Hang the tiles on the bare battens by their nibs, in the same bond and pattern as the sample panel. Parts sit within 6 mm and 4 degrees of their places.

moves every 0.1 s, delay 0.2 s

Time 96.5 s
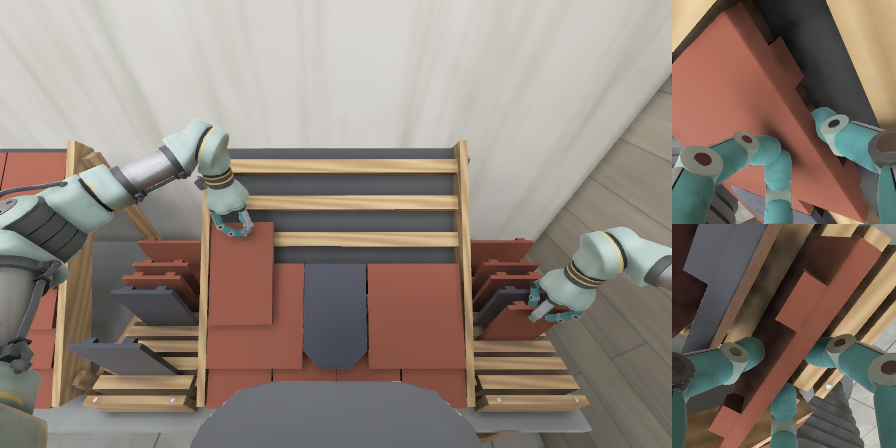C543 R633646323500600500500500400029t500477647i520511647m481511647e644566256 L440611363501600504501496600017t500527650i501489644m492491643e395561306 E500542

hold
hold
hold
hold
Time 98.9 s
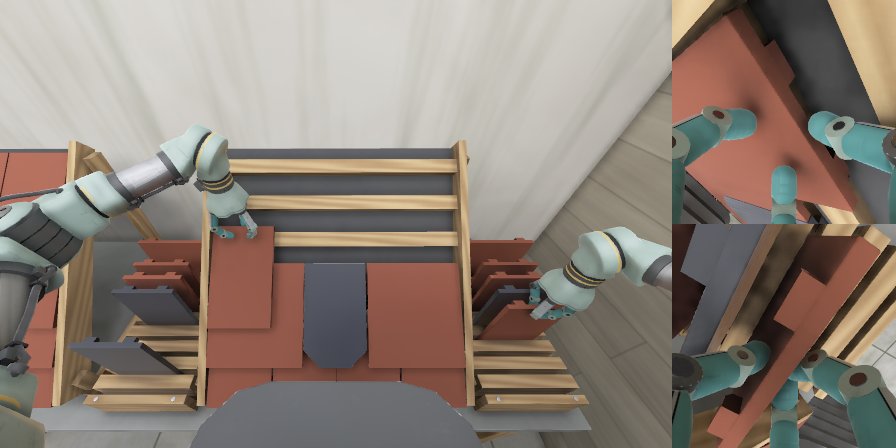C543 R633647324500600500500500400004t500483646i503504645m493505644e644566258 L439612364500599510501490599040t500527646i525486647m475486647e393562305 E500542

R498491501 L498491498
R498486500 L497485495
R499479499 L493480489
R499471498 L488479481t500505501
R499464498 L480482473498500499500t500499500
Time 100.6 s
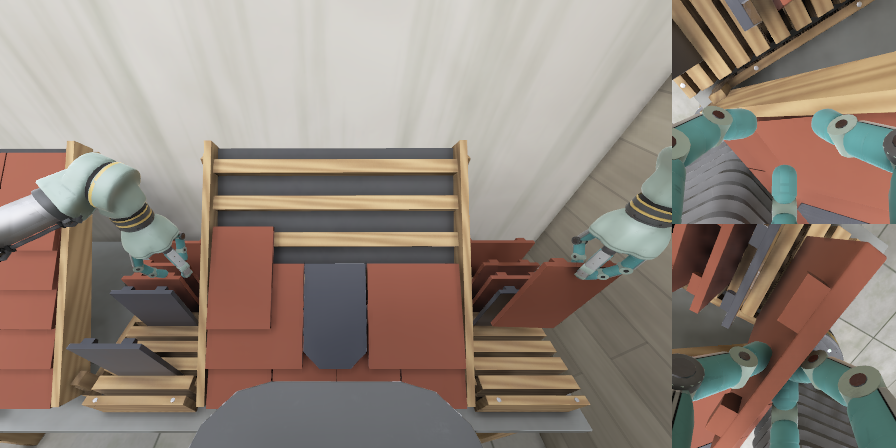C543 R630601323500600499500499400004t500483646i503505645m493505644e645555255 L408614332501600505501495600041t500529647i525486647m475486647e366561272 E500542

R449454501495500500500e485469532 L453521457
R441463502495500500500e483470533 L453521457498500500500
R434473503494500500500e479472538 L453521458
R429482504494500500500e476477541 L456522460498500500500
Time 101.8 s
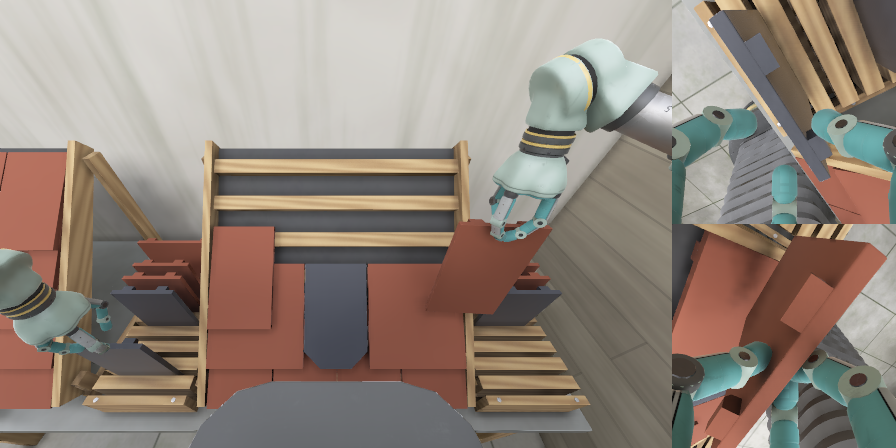C543 R576579327501598482500482402004t500483646i503505645m493505644e624540292 L373634300501600501500499600041t500529647i525486647m475486647e357556233 E500542

R479498500 L501499498
R487497499
hold
hold
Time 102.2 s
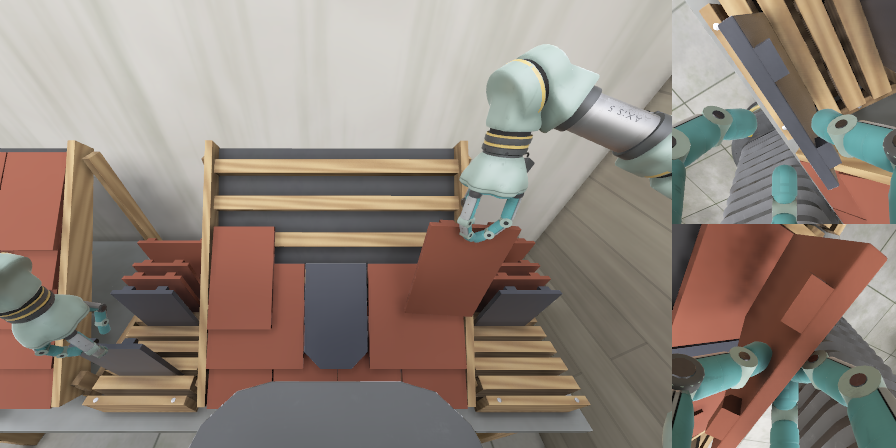C543 R566580328500598479499479402004t500483646i503505645m493505644e619541297 L373635300500600500500500600041t500529647i525486647m475486647e357556233 E500542

hold
hold
hold
R501496498499500500500
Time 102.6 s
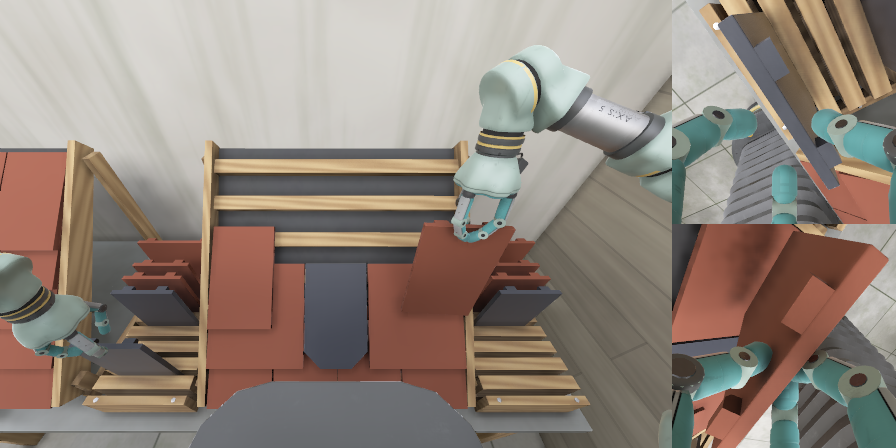C543 R565581328500598479499479402004t500483646i503505645m493505644e618541297 L373635300500600500500500600041t500529647i525486647m475486647e357556234 E500542

R502496498 L501498499
R502496497 L502498499
hold
hold
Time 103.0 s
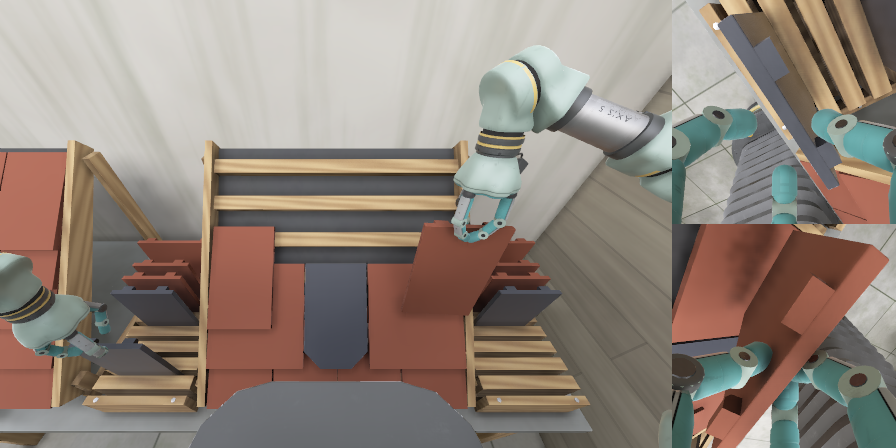C543 R565581328500598479499479402004t500483646i503505645m493505644e618541297 L373635300500600500500500600041t500529647i525486647m475486647e357556234 E500542

hold
hold
R500499499 L499501499t500495500i496503500m505502500
R500502499 L498503498
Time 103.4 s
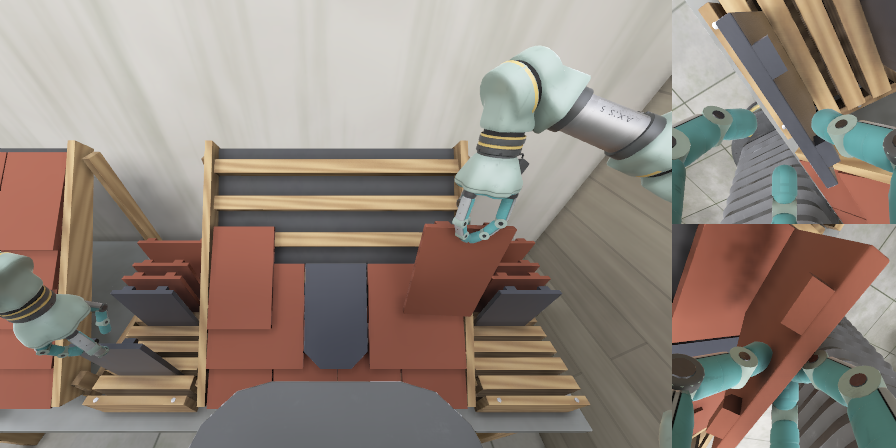C543 R565581327500598479499479402004t500483646i503505645m493505644e618541297 L373635300500600500500500600041t500529647i525486647m475486647e357556234 E500542

R500508499 L498506498t500495500i496502500m504502500
R501513500 L500508498t500494498i491504497m508505497
R501517504 L501512499t500499500i499500500m501501500
R501518510501500500500 L501515499
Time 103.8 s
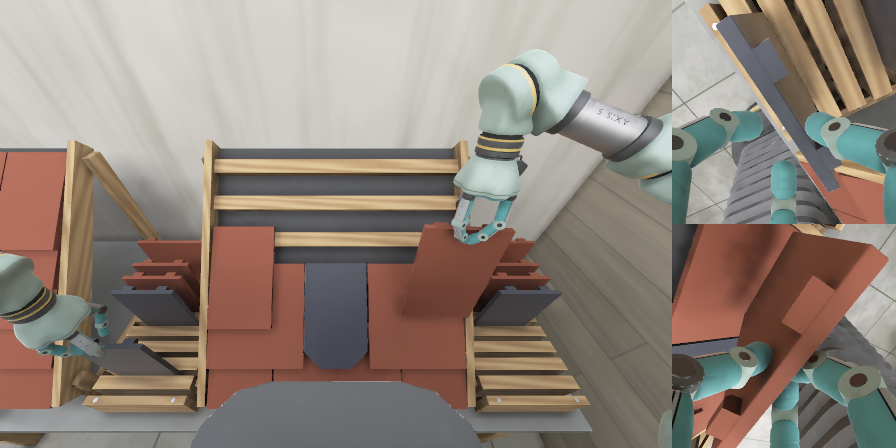C543 R565583327500598479499479402004t500483646i503505645m493505644e619543297 L373636300500600500500500600031t500523647i521488647m480488647e357556234 E500542

R501516519502500500500 L501517499
R500513527504500500500 L500517498
R501512533505500500500 L500515498
R501512536506500500500 L500513498
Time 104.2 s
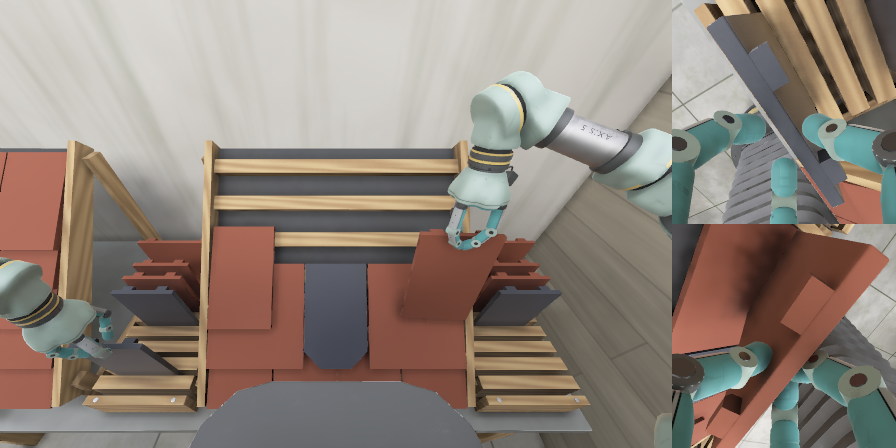C543 R565589331500598480500480402004t500483646i503505645m493505644e617547299 L373641300500600500500500600029t500523647i520488647m481489647e357558236 E500542

R502514537507500500500 L501510499
R502516536507500500500t500528483 L501507499
R503518535507500500500
R502519533507500500500i472481472
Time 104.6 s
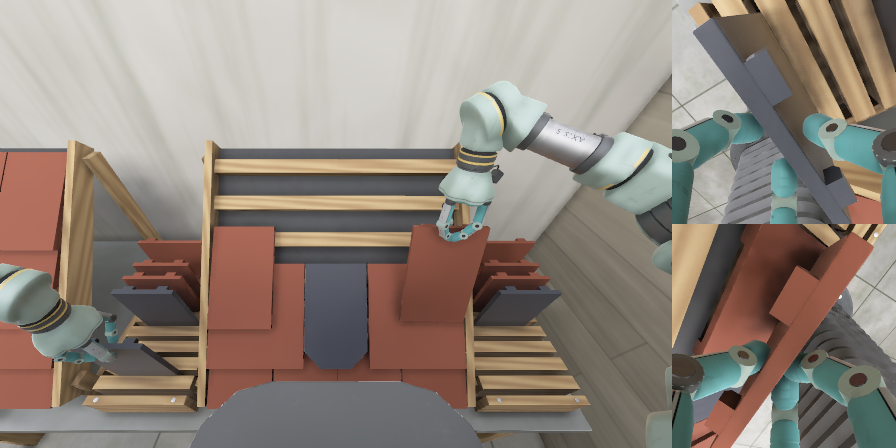C543 R565594343500599485500485401005t500481647i503504645m493504644e614549302 L373646300500600500500500600029t500523647i520488647m481489647e358559237 E500542

R503519531508500500500
R502519528508500500500t500532480m527485477
R502519525509500500500e492517507
R502518522510500500500e494519506
